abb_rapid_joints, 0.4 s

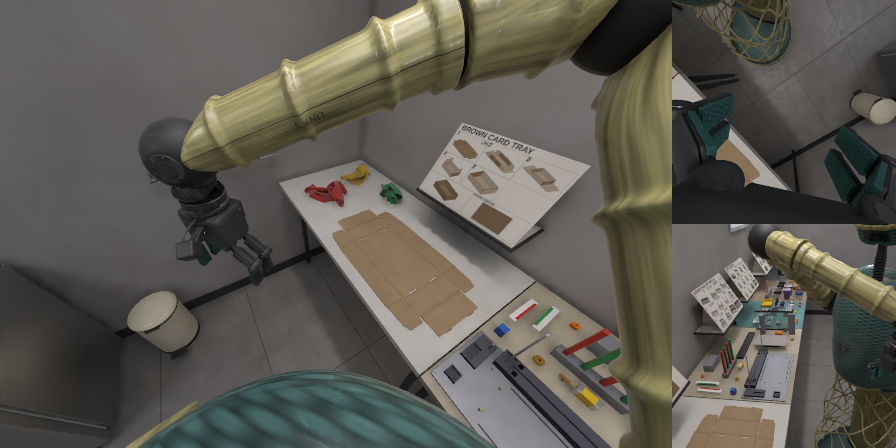R joints 130 -7 88 113 125 70 -67, 313 311 411, 0 0 -100, 0 100 0, 112. Torso joints 774. Base. Head 21 42. Camera 129 31 768, 69 27 -67, 36 -93 0
MoveAbsJ [129.8,-7.0,88.2,113.3,125.4,69.9,-66.9], vmax, fine, tool0;
g_MoveTo 111.9;
Set_torso [773.5];
Set_base [0.0,0.0,0.0];
Set_head [21.1,42.2];

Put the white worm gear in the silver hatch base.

MoveAbsJ [129.8,-6.9,88.2,113.3,125.4,69.9,-67.0], vmax, fine, tool0;
Set_base [-0.8,0.0,-10.3];
